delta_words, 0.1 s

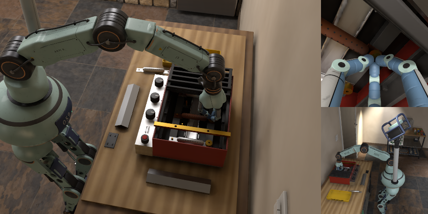R 196 1023 789, 9 100 -2, 99 -9 -9, 2, tips 0 -10 146, 7 6 146, -7 4 146. Base. Camera 1954, 0 77 63, 100 0 0

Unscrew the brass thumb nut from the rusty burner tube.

R right 2 down 12 away 1 tipnear 3 ccw 28 tipleft 1 open 12t500500501i508499503m495511505 B500500500
